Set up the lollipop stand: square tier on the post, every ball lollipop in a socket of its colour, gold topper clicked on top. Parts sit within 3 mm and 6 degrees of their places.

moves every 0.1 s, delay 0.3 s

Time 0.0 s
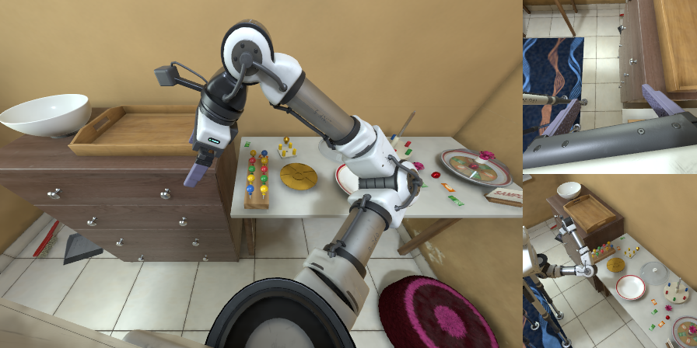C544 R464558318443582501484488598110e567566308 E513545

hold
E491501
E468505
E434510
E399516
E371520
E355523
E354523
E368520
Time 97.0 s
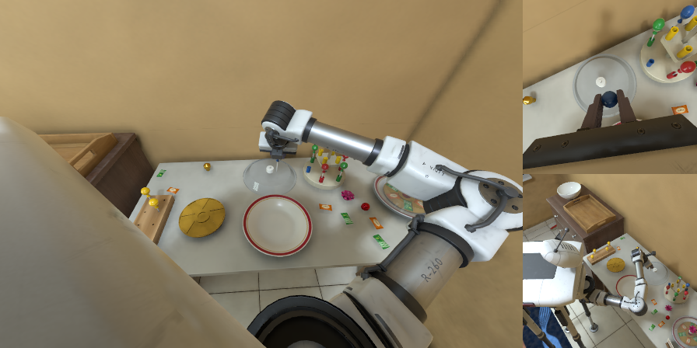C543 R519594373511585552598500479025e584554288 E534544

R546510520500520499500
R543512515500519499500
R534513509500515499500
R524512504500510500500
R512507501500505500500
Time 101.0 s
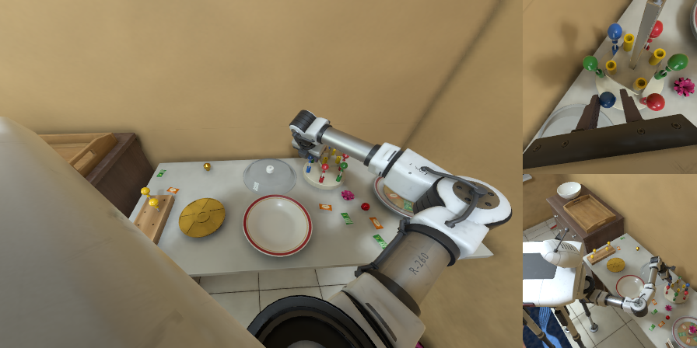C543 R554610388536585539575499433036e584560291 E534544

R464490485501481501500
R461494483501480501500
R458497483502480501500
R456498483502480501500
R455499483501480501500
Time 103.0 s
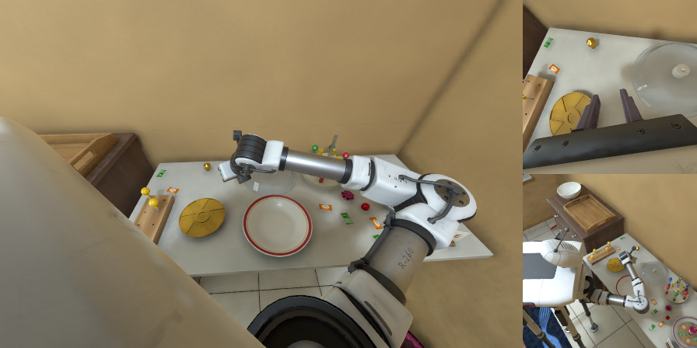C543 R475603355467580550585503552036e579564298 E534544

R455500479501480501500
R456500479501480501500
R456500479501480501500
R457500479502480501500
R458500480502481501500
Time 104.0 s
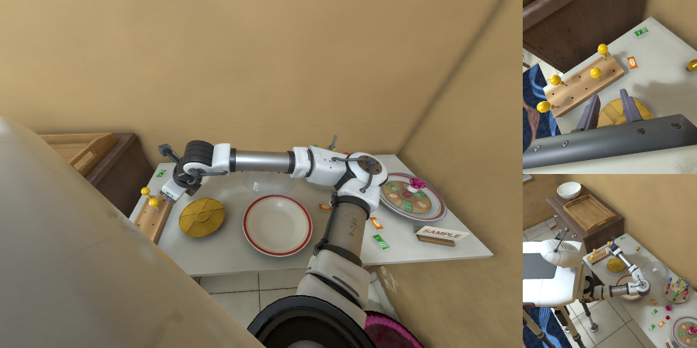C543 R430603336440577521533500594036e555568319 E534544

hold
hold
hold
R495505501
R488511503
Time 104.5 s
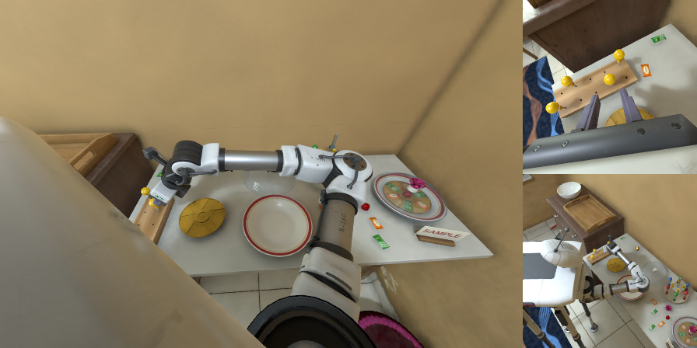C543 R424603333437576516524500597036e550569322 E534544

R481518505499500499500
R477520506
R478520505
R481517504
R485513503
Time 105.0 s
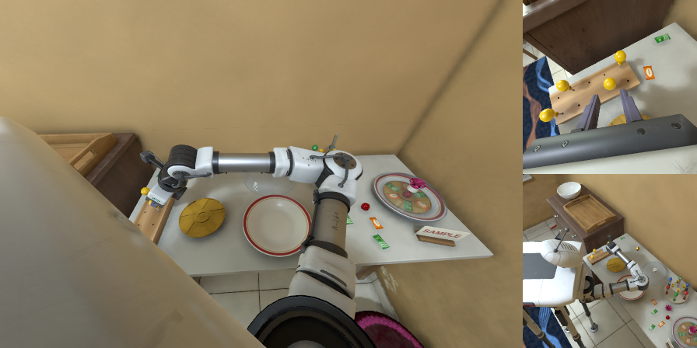C543 R419608334438577515524500597036e546570324 E534544

R489510501
hold
R498502500
R500500500
R500500500500500500484
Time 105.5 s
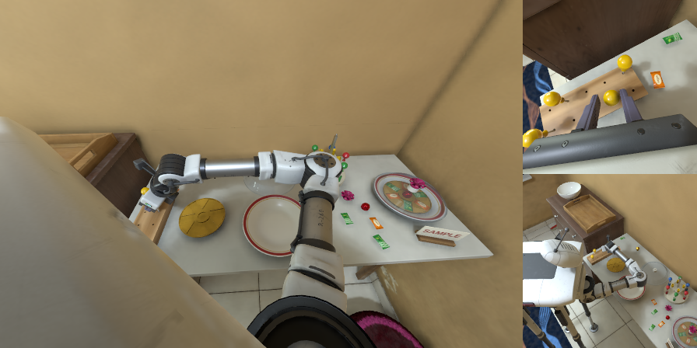C543 R411615336438577515524500597036e537574328 E534544

R500500500
hold
hold
hold
hold
hold
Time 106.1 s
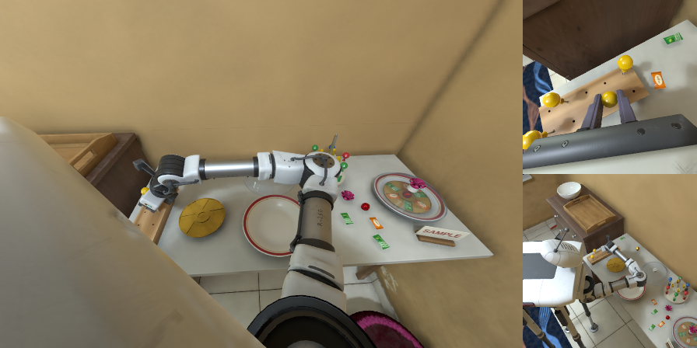C543 R411615336438577515524500597025e537574328 E534544

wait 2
R500489500
R500478500
R501470501500501500500
R505470502500502500500
R517473508500506500500
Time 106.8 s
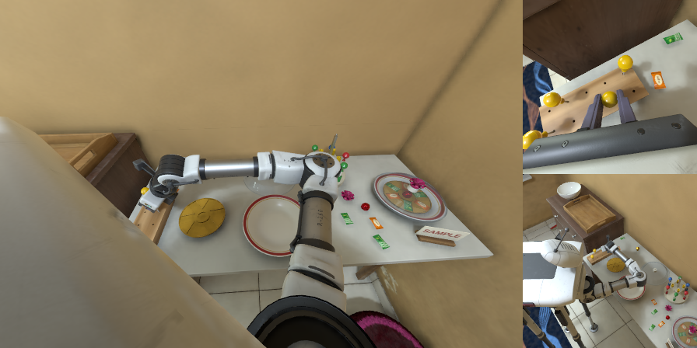C543 R411614336438577515524500597025e537573328 E534544

R531478514499511500500
R545483519499516500500
R552486522499519500500
R556489524499520499500
R557491524498520499500
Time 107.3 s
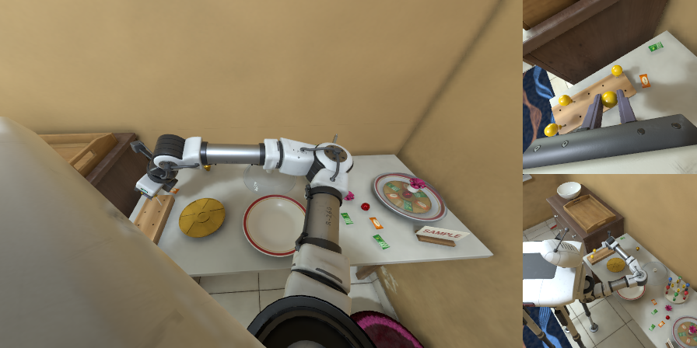C543 R417600339440577520532501595025e542566325 E534544

R557492523498519499500
R557491523499519500500
R558491524499520499500
R558491524499520499500
R558491523499520499500e526496473
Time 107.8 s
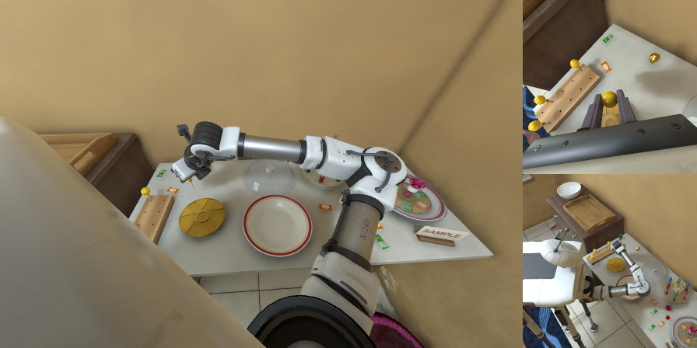C543 R445594350449578537561503579025e563562314 E534544

R557491523499520500500
R558491523499520500500
R558491523499520499500
R558492522499520499500
R558491522499520499500
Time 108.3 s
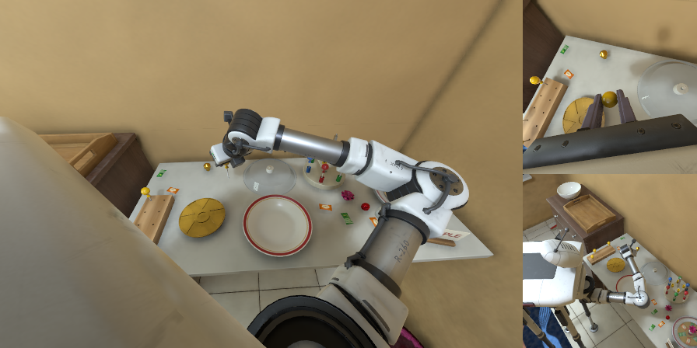C543 R474590361465579550584504553025e577559299 E534544

R558491522499520499500
R558491522499520499500
R558491522499520500500
R559491521499519500500
R559491521499520499500
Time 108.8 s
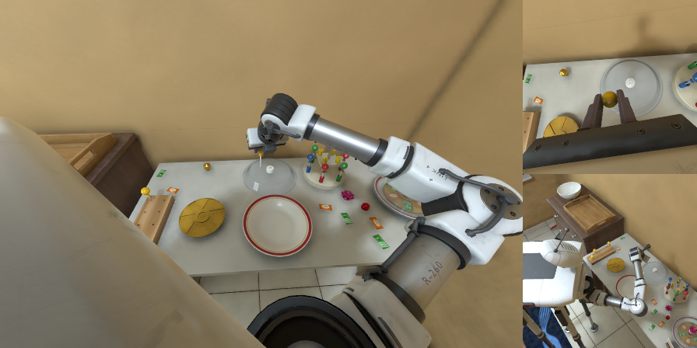C543 R504585372484580557598504521025e585556287 E534544

R558491521499520499500
R558491521499520499500
R559491520499520499500
R558491520499520499500
R558492520499520499500
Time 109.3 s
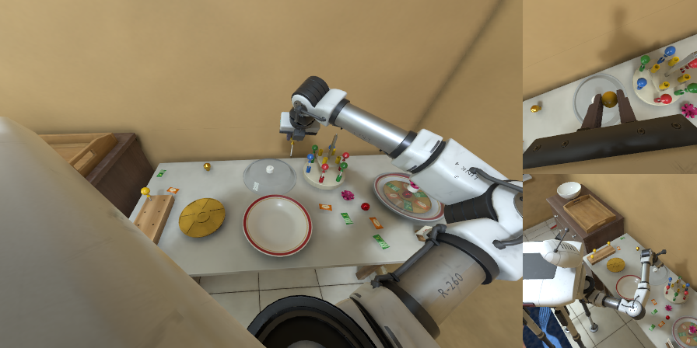C543 R533581382505582557599503487025e587552281 E534544

R557494520499519499500
R555498518499519499500
R547506516499517500500
R537514513500514500500
R522521508500508499500
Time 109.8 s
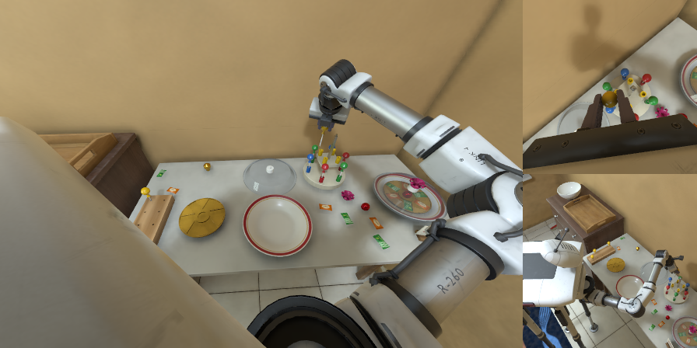C543 R566577393526583549587502452025e585548284 E534544

R509521503500504499500
R501514500e502509502
R500505500
hold
hold
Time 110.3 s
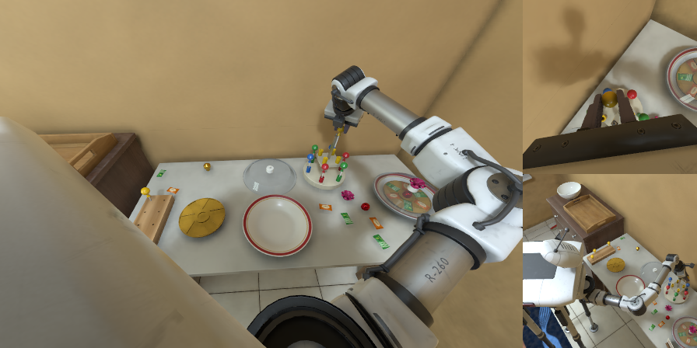C543 R579584397534583543578501437025e584551286 E534544

hold
R500501500
R500503500501500501500
R500505500502500501500
R500505500
R500505500
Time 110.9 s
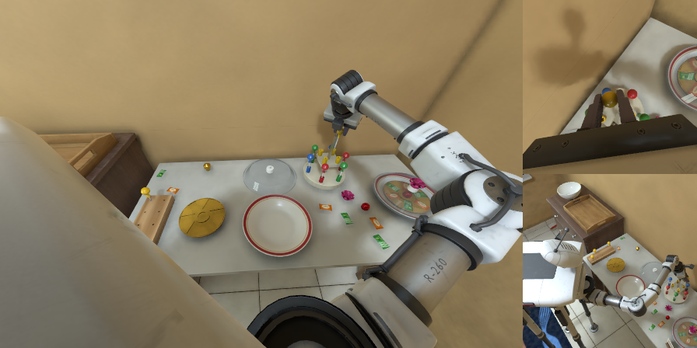C543 R579586397534583544578501437025e585553286 E534544

R500505500
R500506500
R499506500
R499505500
R500505499
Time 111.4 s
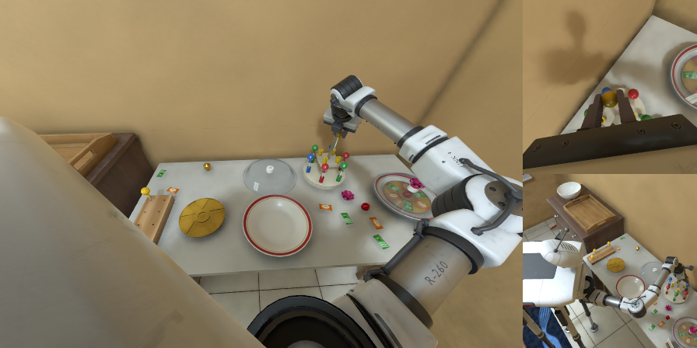C543 R579588397533583545578503437025e585554286 E534544

R500505499
R500506500
R500506500
R500506500
R500504500
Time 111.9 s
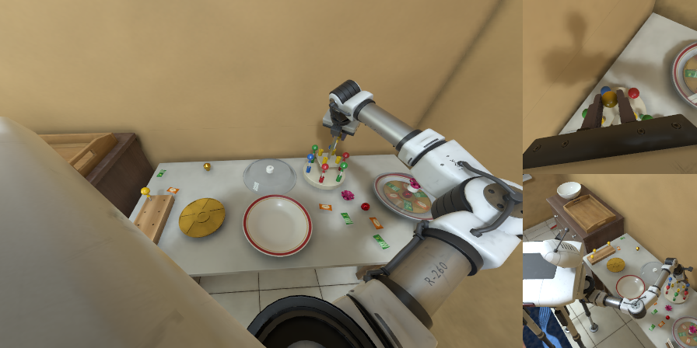C543 R579591397533583545578503437025e586555286 E534544

hold
hold
hold
R500500500500500500511
hold
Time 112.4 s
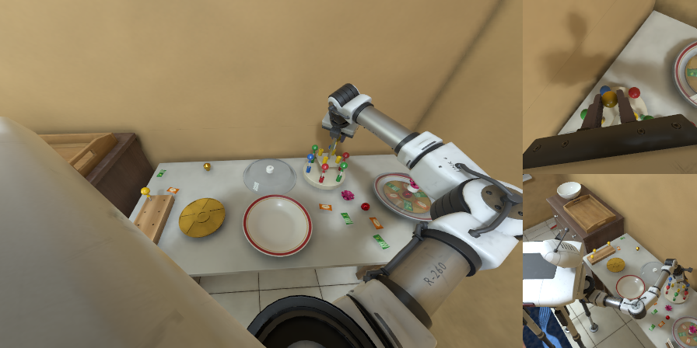C543 R579593397533583545578503437025e586556285 E534544

hold
hold
hold
hold
R496492495
R492482490500499500500
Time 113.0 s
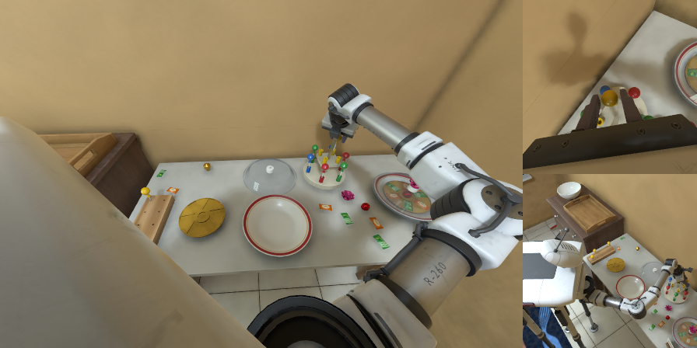C543 R579593397533583545578503437036e586556286 E534544

R485471483500498500500
R479467479500497500500
R468468476500494500500
R459474476500491500500
R451484477500488501500
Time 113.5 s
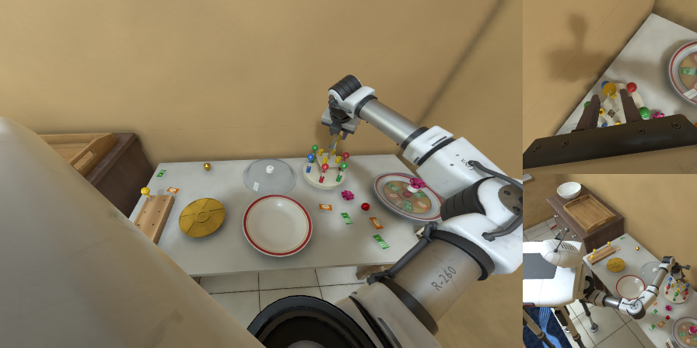C543 R573583391532583546579503439036e587551282 E534544

R446494479501486500500
R444503481501485500500
R442508484501484500500
R442510485500484501500
R442511485500484501500
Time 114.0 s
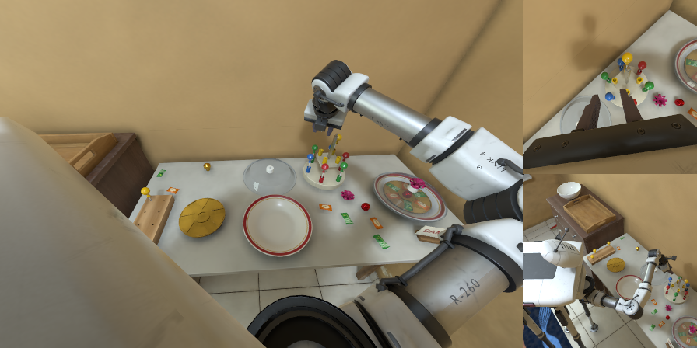C543 R549576380523582553590503457036e587546278 E534544

R443511484501484500500
R442511484501484500500
R442511484501484500500e491506519
R442511484500484500500
R442511484501484500500
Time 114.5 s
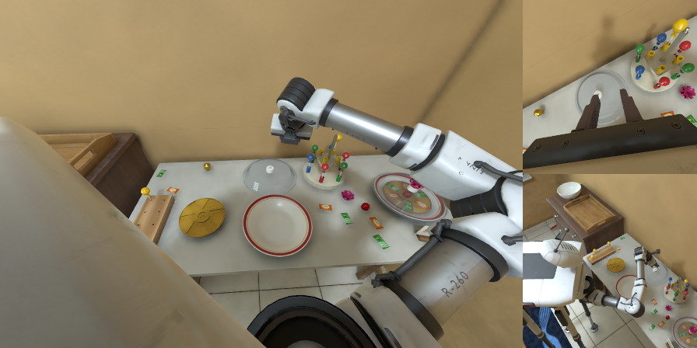C543 R520581373507581558598503483036e585548283 E534544

R442510484501484500500
R443510483501484501500
R443510483501484500500
R442511483501484500500
R442510483501484500500
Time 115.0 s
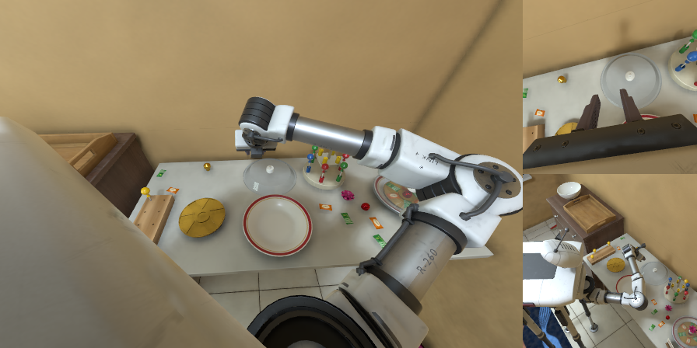C543 R493586366493580559600503508036e580549292 E534544

R443511483501484500500
R443511483501484500500
R442510482501484500500
R443510482501484501500
R443510482501484501500
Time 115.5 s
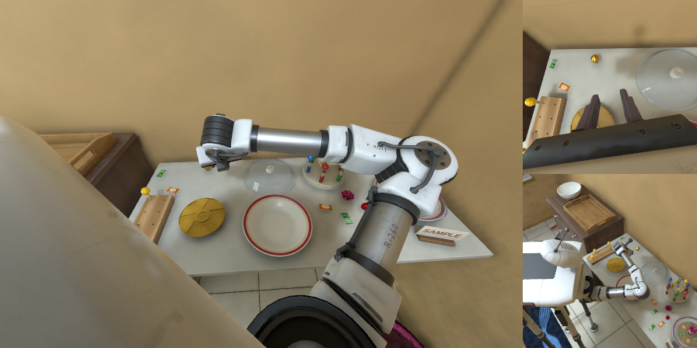C543 R465591357477579557594502535036e568549306 E534544

R443511482500484500500
R443510482501484500500
R443510482501485500500
R445510483501485500500
R449509484501486500500
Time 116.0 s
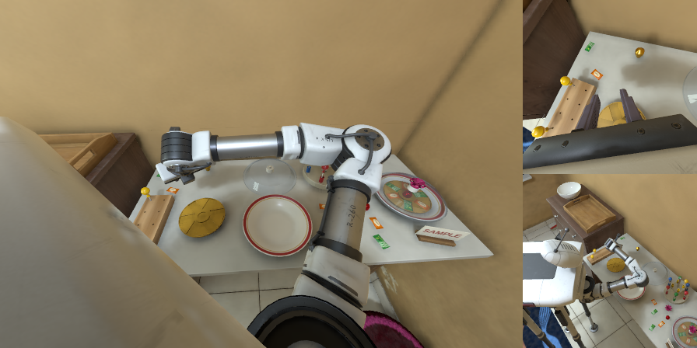C543 R435596349462579549581502559036e550551319 E534544

R461507487501488500500
R473505491501492501500
R486502496500496501500
R494501498
hold
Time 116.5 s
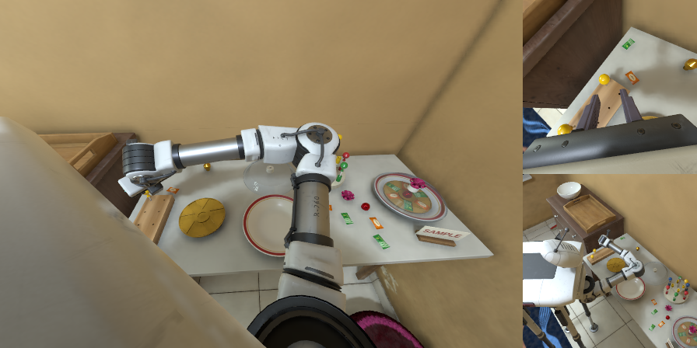C543 R411601341452578540565500576036e530554327 E534544

hold
hold
R497506504
R492512508
R487520512500500499500
R484523514
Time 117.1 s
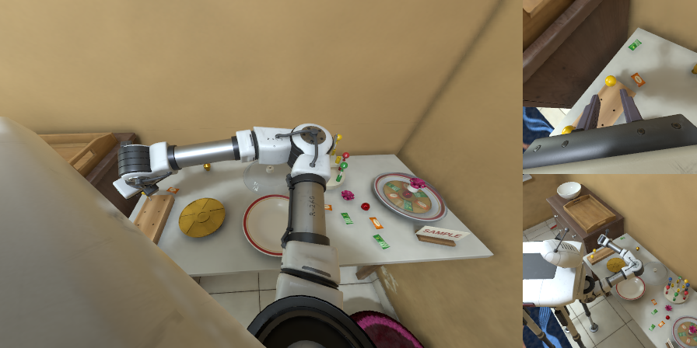C543 R408601341451578539563501578036e527555328 E534544

R483523513
R485520510501500500500
R488514507
R491510505
R494505502
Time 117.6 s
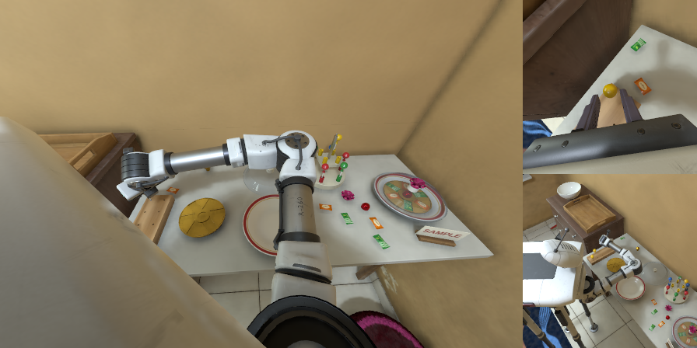C543 R401611347451578539563500578036e520560330 E534544

hold
hold
R500499500500500500484
hold
R500500501
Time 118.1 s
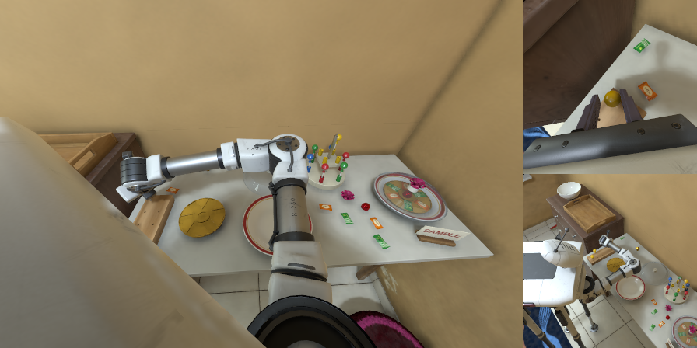C543 R398615348451578540563499578036e516563331 E534544

hold
hold
hold
hold
hold
R500490500
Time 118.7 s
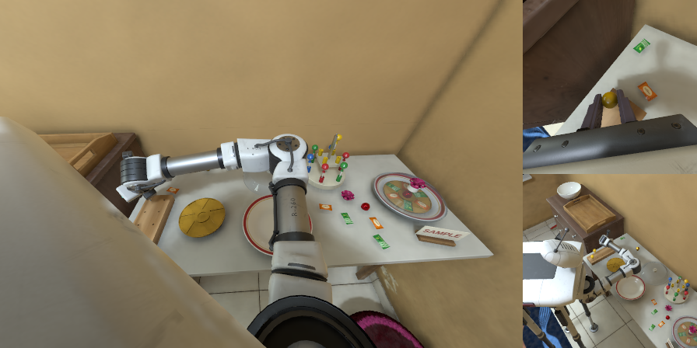C543 R398615349451578540563500578025e516563331 E534544

R500479500
R501470500
R504470501500501500500
R516474504500503500500
R530480507499505500500
R544485510499505500500
R552488512499506500500
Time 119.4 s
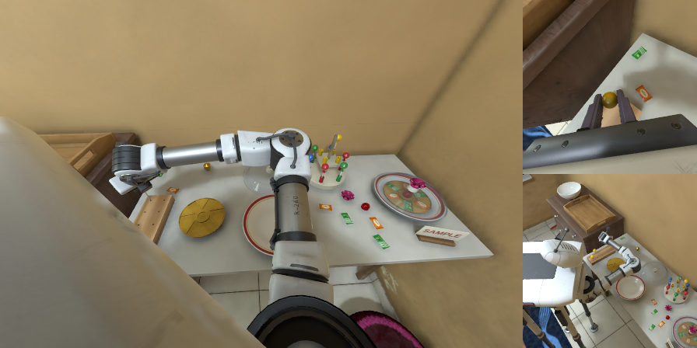C543 R399605349452578540563499577025e517558330 E534544

R556491512499506500500
R557492512499506500500
R557494512500505500500
R557494513500506500500
R557494512499506500500
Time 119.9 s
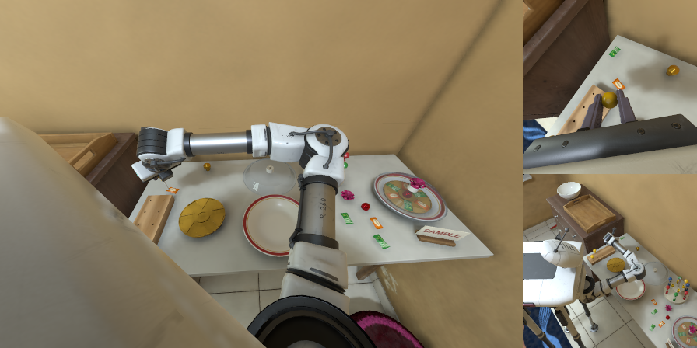C543 R423597354455578544571501571025e542555323 E534544

R557494512499506500500
R557494512499505500500
R557494513499506499500
R557494513499506499500
R557494512500506500500
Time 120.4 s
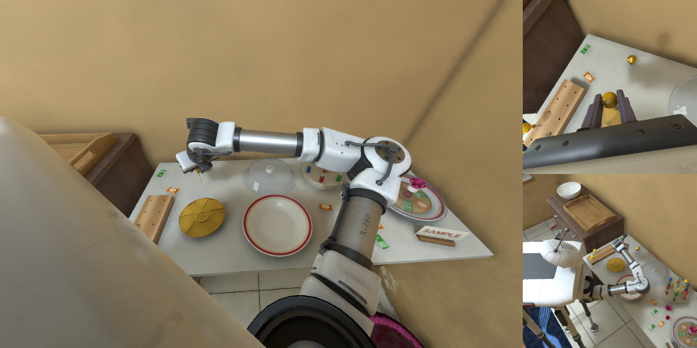C543 R449594359459578547577502564025e561556313 E534544

R558494512500506500500
R558493512500506500500
R557493513499506500500
R557494513499505500500
R557494513499505500500
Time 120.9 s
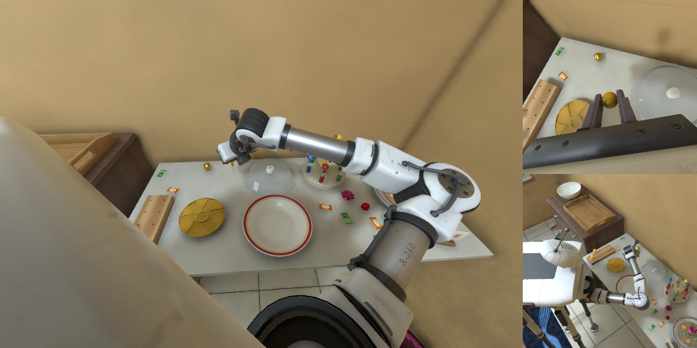C543 R478591365464578551583502556025e580559296 E534544

R557494512499506500500
R557493512500506500500
R557493512500506499500
R558494512500506499500
R557494513499506500500
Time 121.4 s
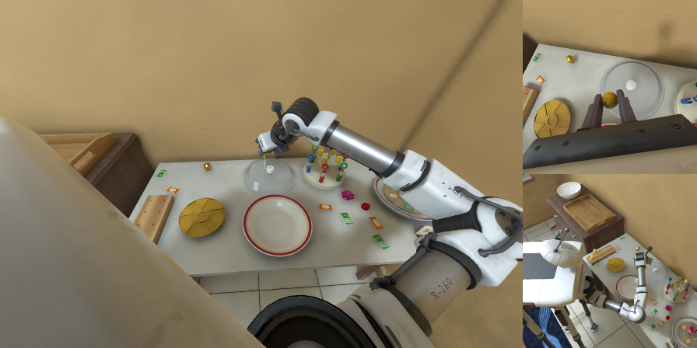C543 R507588370469579553588503548025e590563281 E534544

R557494513499506500500
R557494512499506500500
R558494512500506500500
R558493512500506500500
R557494512500506500500
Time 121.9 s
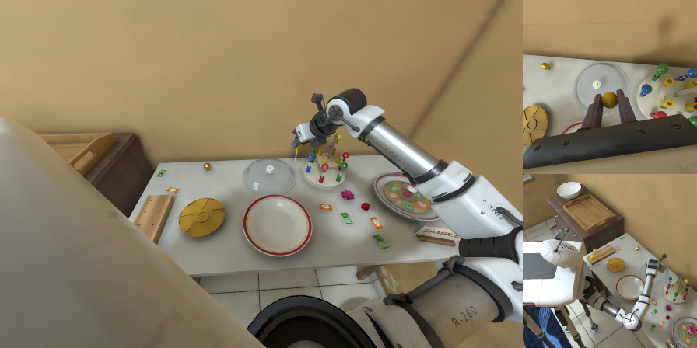C543 R536584376474580555592503539025e595565270 E534544

R556495512500506499500
R552499511500505500500
R545503510499505500500
R531509506
R516512504500502499500
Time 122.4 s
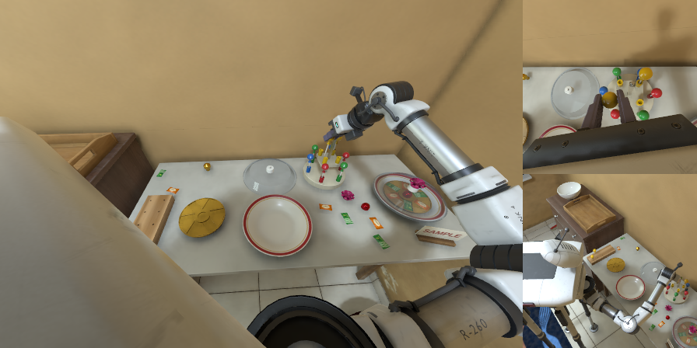C543 R565581382480580557596504529025e596566266 E534544

R506509501
hold
hold
hold
hold
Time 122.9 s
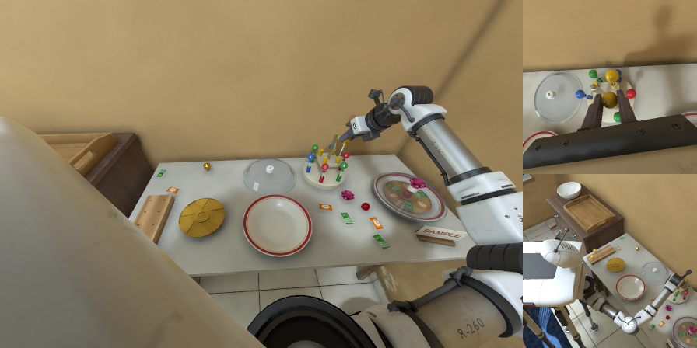C543 R579585385483580557597504525025e596568266 E534544

R500501500
R499503499499500499500
R499505498
R499505498
R500505499
R500506500
R500506500
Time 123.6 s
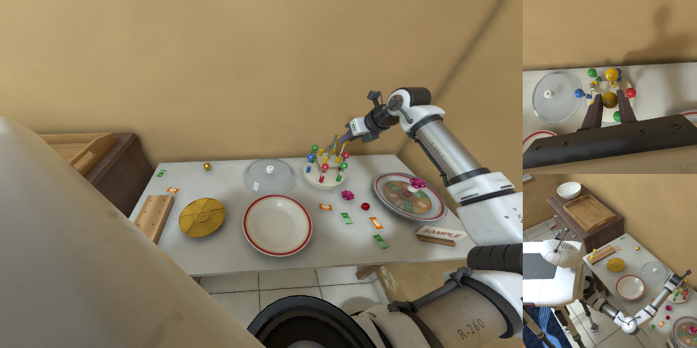C543 R579586384483581556597503525025e597568266 E534544

R500506500
R500506500
R499506500
R499506499
R500506499
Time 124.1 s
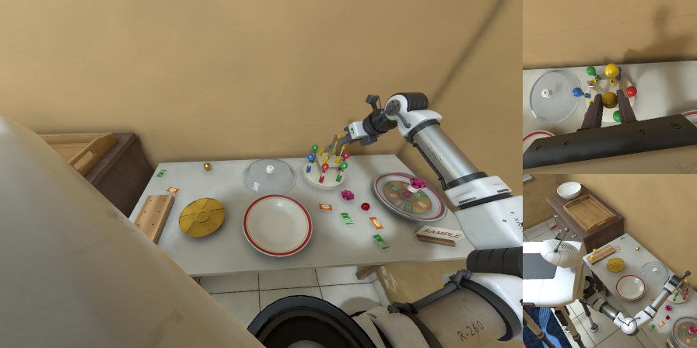C543 R579589384483581556597503525025e597570266 E534544

R500505499
R500503500
hold
hold
hold
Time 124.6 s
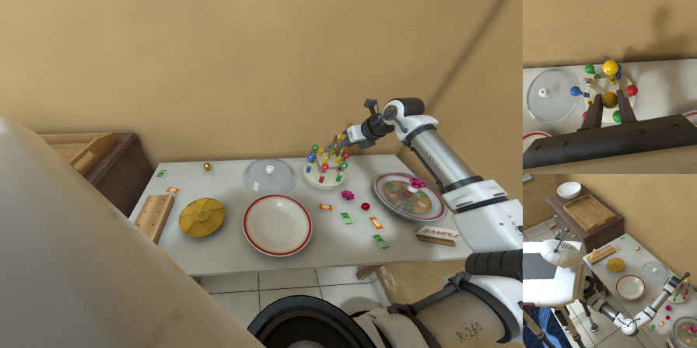C543 R579592384483581556597503525025e597571265 E534544

R500500500500500500511
hold
hold
hold
hold
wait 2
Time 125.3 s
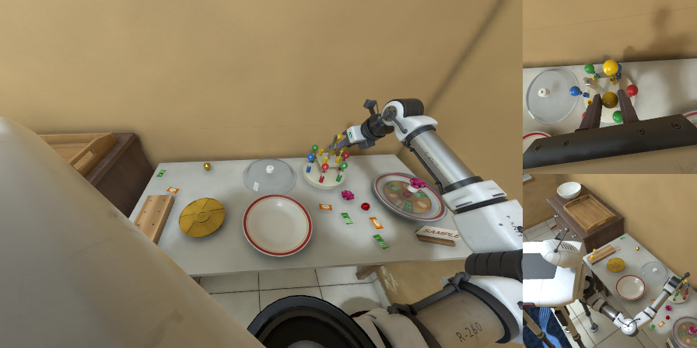C543 R579592384483581556597503525036e597571265 E534544

hold
R501492495
R502485489500499500500
R496478480500496500500
R487479475500493500500
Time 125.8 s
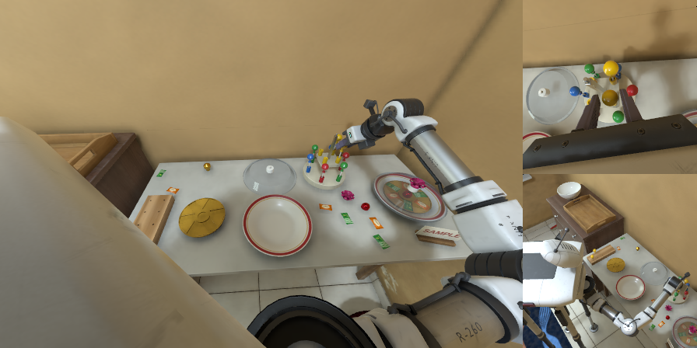C543 R579592384483581556597503525036e597571265 E534544

R472483471500490500500e504502483
R459491469500487500500
R450499470500484501500
R447504473500483501500
R446507475500483501500
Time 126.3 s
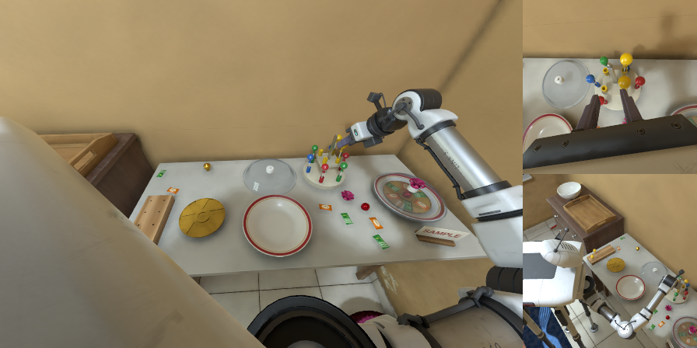C543 R571583372478581555594502535036e598570259 E534544

R446508475500484501500
R446508475500484501500
R446507475501483501500
R446507475501483501500
R446508474500484501500
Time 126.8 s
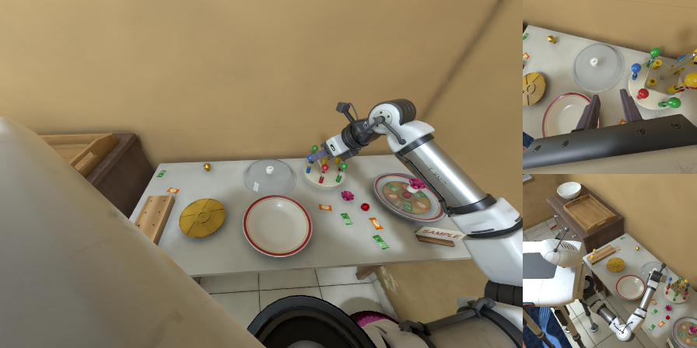C543 R545586359463580547581503559036e599574256 E534544

R446508474500484501500
R447508475500484500500
R447508475500483500500
R447507474500483501500
R447507474500484501500
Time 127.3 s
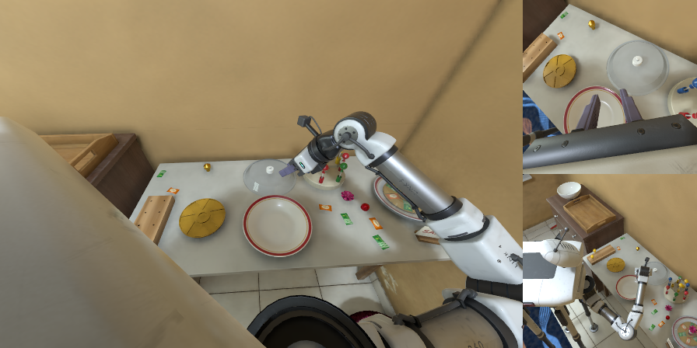C543 R515590346450579534559502581036e598578262 E534544

R447507474500484501500
R447508474500484501500
R448508474501484501500
R448508474501484501500
R448507474501483501500
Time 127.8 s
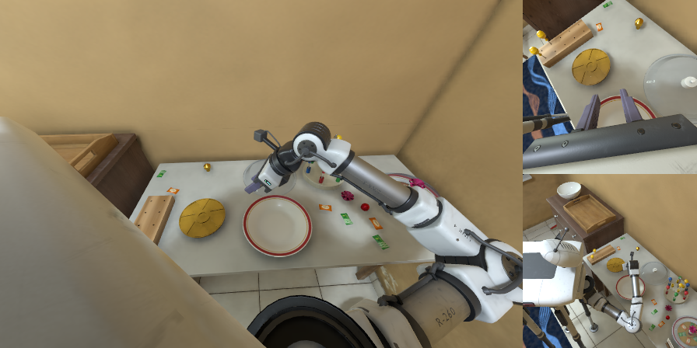C543 R491593334442579520536502593036e595579273 E534544

R448507475500484500500
R448507474500484500500e469499545
R449508474500484501500
R449508474500484501500
R449507474501484501500
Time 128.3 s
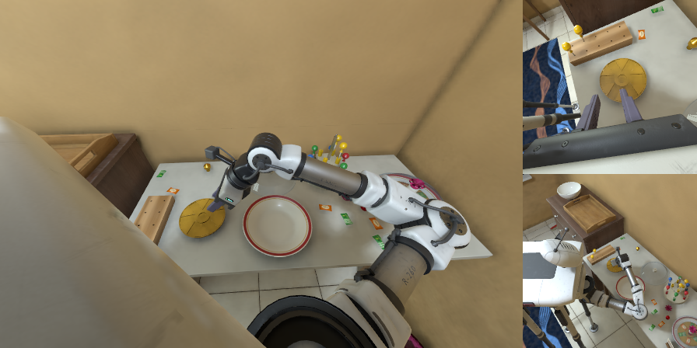C543 R464597322438579504509502600036e585577292 E534544

R449507474501484501500
R451507476501485501500
R455506477500486500500
R465505482500489500500
R476504487500492501500
